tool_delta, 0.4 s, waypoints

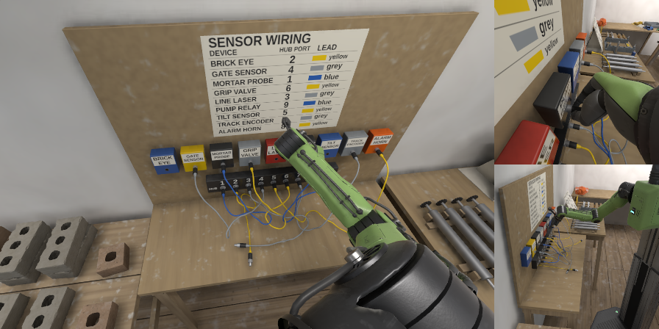R 199 560 572, -10 86 50, 100 8 6, 1, tips 12 37 123, 16 60 126, 6 45 63, -10 44 55. Base. Head -34 46. Camera 1625, 0 72 70, 100 0 0

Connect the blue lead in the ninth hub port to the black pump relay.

R498501499499501500499t507534482i507464480m500500500r500500500 B500500501
